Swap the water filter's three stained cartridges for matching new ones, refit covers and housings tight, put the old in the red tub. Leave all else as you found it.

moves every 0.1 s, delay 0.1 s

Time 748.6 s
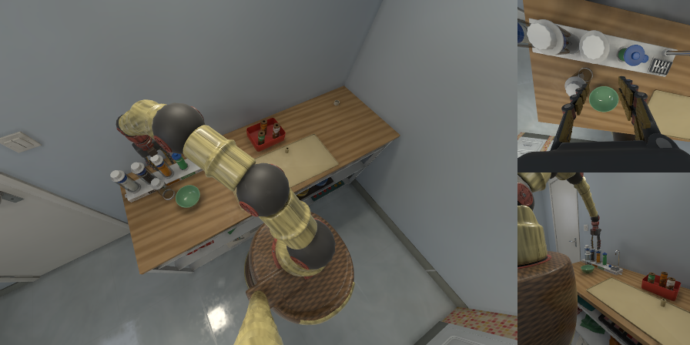C562 R377704366500600501572499570062e455582318

R478507466499492500500
R483505472499494500500
R490502481500496501500
R496499488500497501500
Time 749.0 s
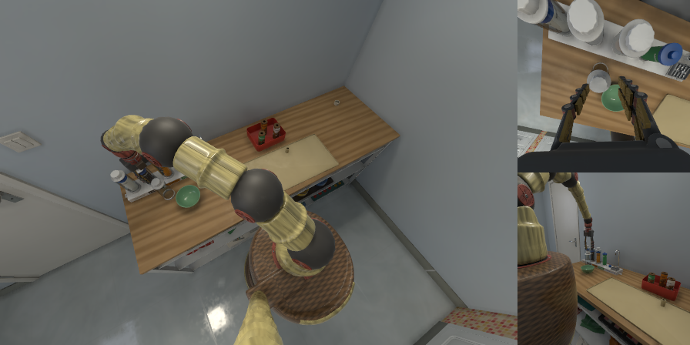C562 R369708354501600501565499576062e451584313

R500498494
hold
hold
R502502500
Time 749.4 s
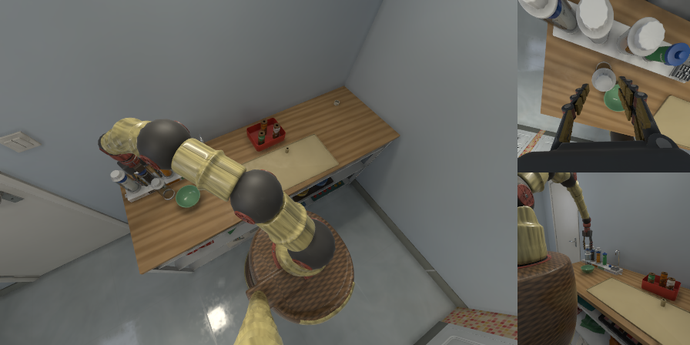C562 R368708353500600501564499577062e450584312

R502507499
R503514499
R502518499
R502515499
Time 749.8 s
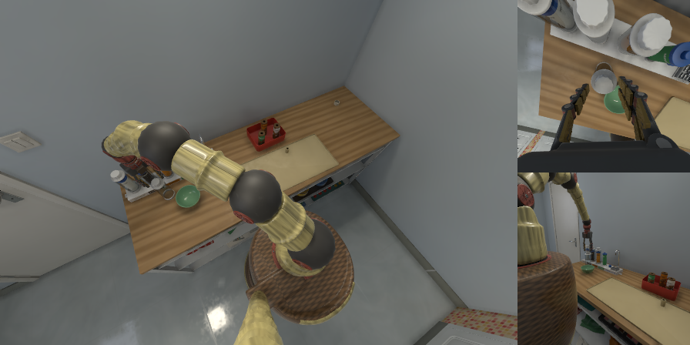C562 R369714353500600500564499577062e449588313

R502509500
R502503499
hold
hold
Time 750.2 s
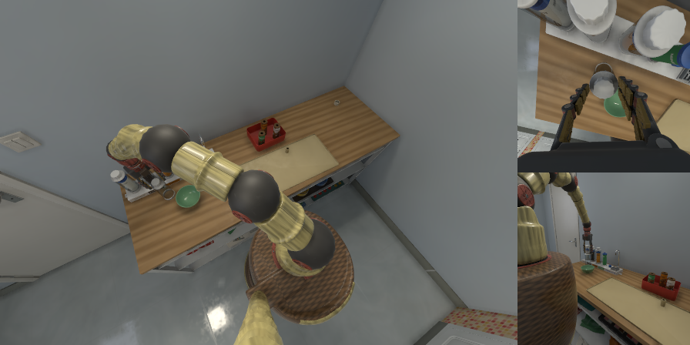C562 R369717353500600501564499577062e448589313

R502498500500500500460
R502498500500500500460
R502498500500500500460
hold
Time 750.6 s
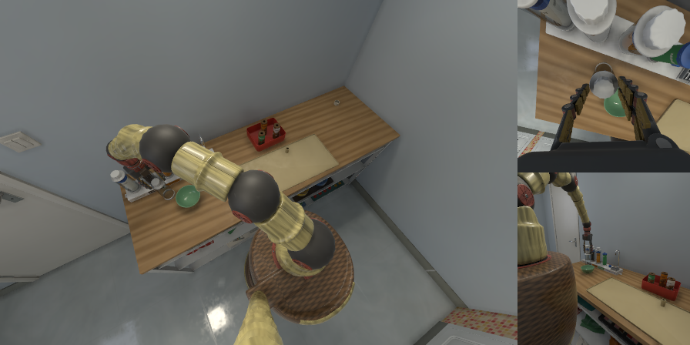C562 R369717353500600500564499577057e448589313

R501498499500500500460
R501498499500500500460
R502498499500500500460
hold
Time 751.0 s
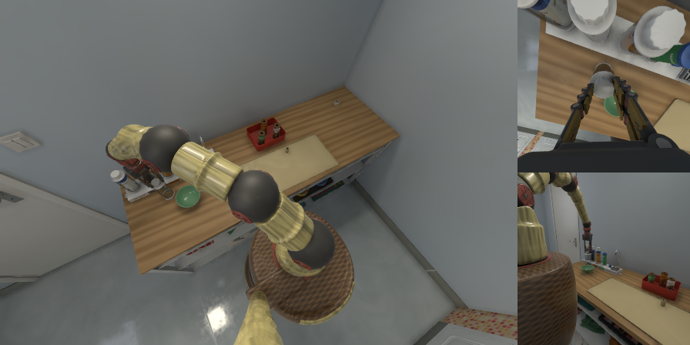C562 R369717353501600501564499577040e448589313

hold
hold
hold
hold
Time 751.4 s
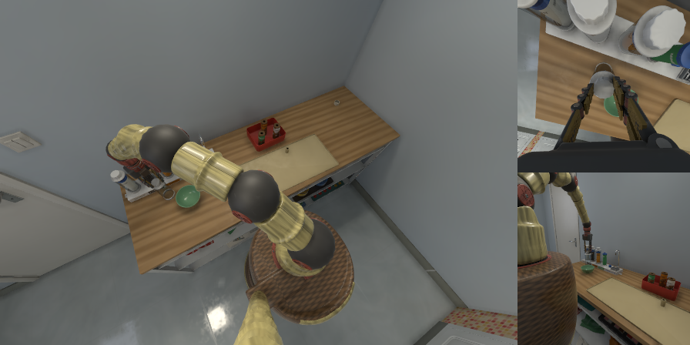C562 R369717353501600500564499577039e448589313

R501493500
R502487500
R504477502
R507469505500501500500
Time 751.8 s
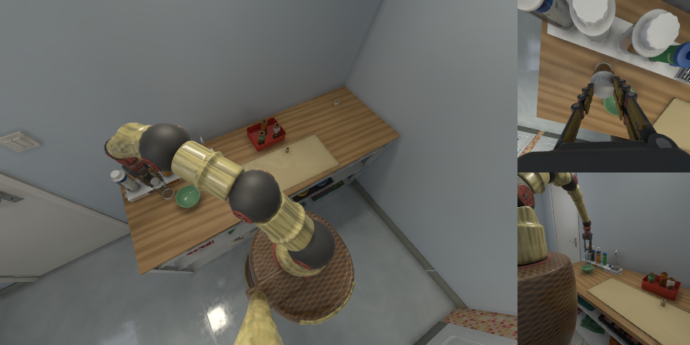C562 R370713353501600500564499577039e450586313

R512459510500503500500
R517454514500503500500
R519452517500503500500
R519452518500504500500
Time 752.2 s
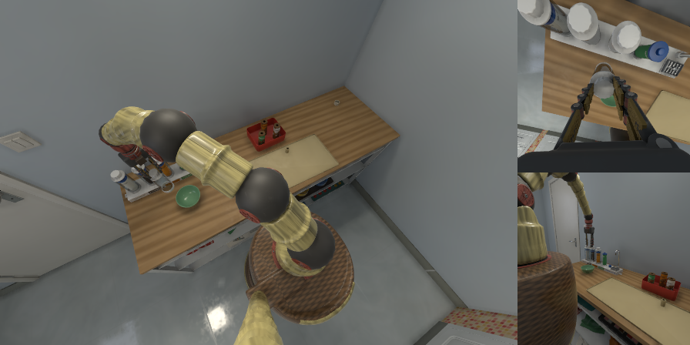C562 R375694359500600501567500574039e457575313

R518453521500504500500
R517454525500505499500
R517458530500505499500
R516464536500505500500
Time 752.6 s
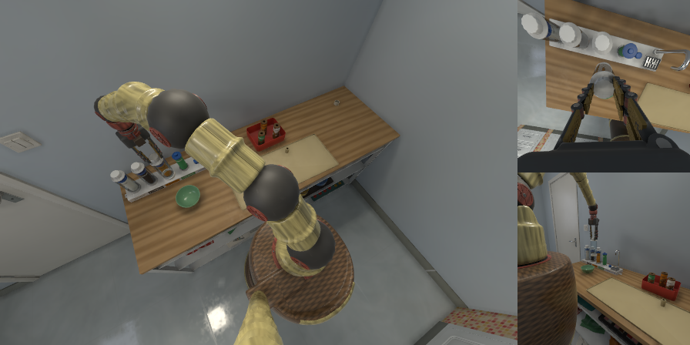C562 R382676370501600500572499569039e464567316

R512474541500506500500
R509485543500506500500
R506495539500505500500
R503501532501504500500
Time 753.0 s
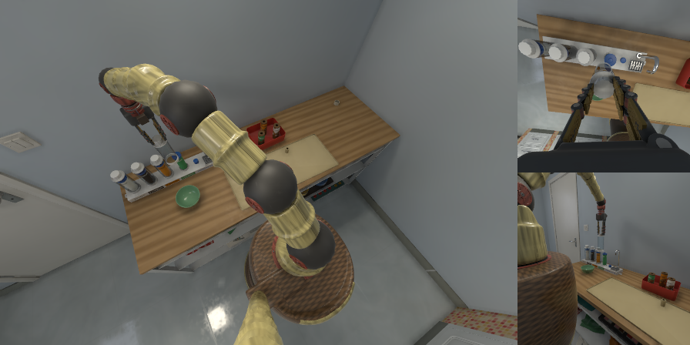C562 R385669388501600499578500563039e465571324

R502503521501503500500
R502501511
R502499504
hold
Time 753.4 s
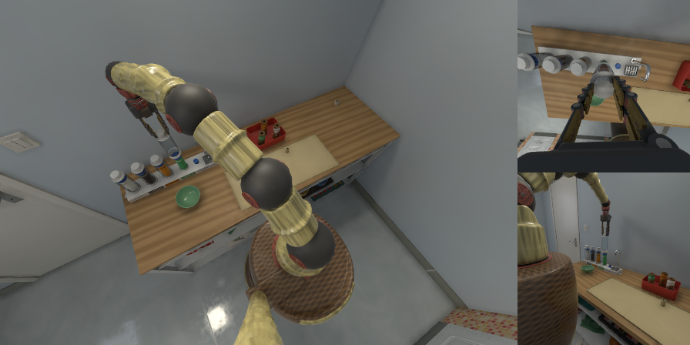C562 R385670394501600500579499561039e464575328

hold
hold
R502502500
R501507500
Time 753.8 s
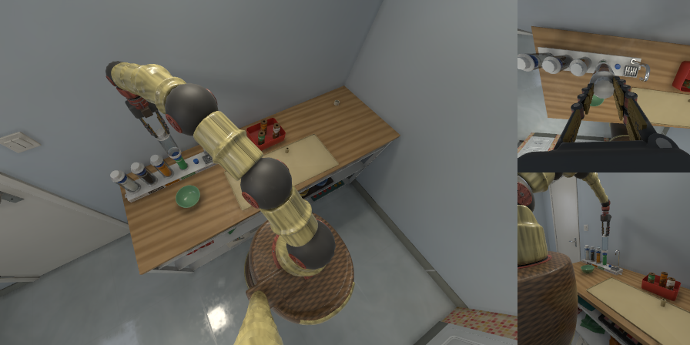C562 R385671394501600500579499561039e464576328

R501516499
R502523499
R502532499
R502537499
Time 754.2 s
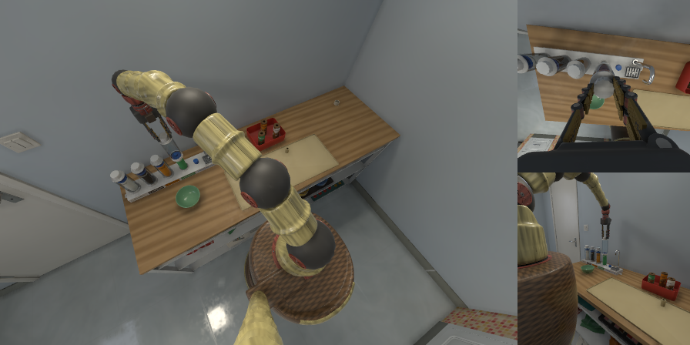C562 R385682394501600500579499561039e462580330

R502541499
R502540499
R502534499
R502526499
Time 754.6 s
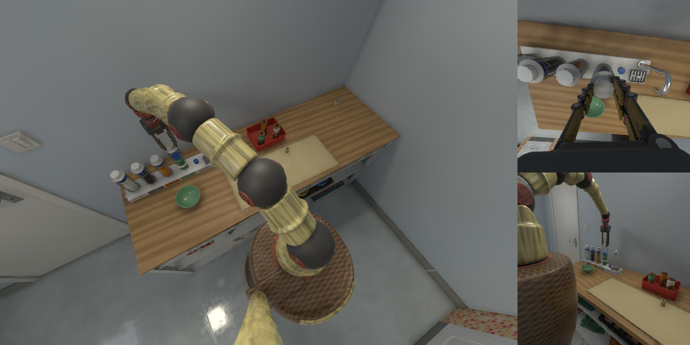C562 R385700394501600500579499561039e460588332

R502516499
R502509499
R502505499
R502502499500502501500
